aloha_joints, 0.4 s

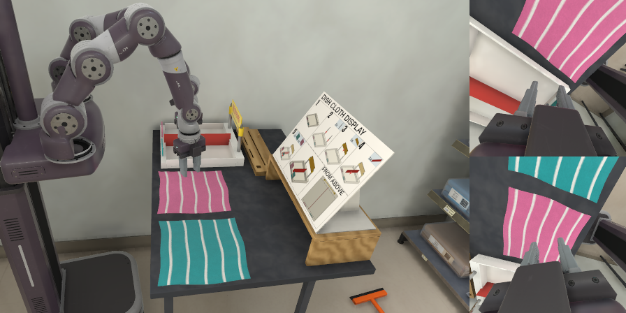R joints -3 32 11 118 2 17 74, 410 -166 127, 5 1 -100, -95 -31 -5, 40. L joints -22 32 28 85 1 37 -52, 448 31 128, -3 0 -100, -95 -30 3, 40. Torso joints 743. Base. Camera 164 -1082 767, 35 78 -52, 93 -35 9
[-0.380, 0.551, 0.491, 1.476, 0.024, 0.653, -0.905, 0.42, -0.061, 0.552, 0.190, 2.062, 0.031, 0.288, 1.291, 0.42, 0.743, 0.000, 0.000, 0.000]

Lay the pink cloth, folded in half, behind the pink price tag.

[-0.479, 0.610, 0.451, 1.388, 0.001, 0.689, -1.263, 0.42, 0.085, 0.587, 0.165, 1.989, 0.013, 0.411, 1.647, 0.42, 0.743, 0.000, 0.000, 0.000]
